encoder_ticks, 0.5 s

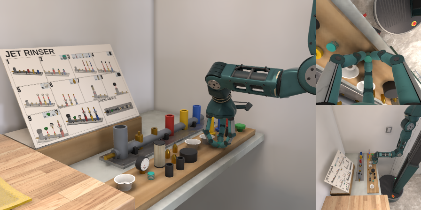R joints -22 -7 98 -39 -80 -103, 360 38 19, 0 0 -100, -62 79 0, 12, tips 0 -15 151, 12 7 151, -12 7 151. Torso joints 811. Base. Camera -339 673 382, 84 -48 -25, -50 -87 0
1801,1966,3164,1607,1136,873,12,0,-15,151,12,7,151,-12,7,151,811,0,0,2048

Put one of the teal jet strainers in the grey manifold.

1801,1963,3211,1611,1101,845,25,0,13,133,-21,-12,122,22,-12,122,811,0,0,2048
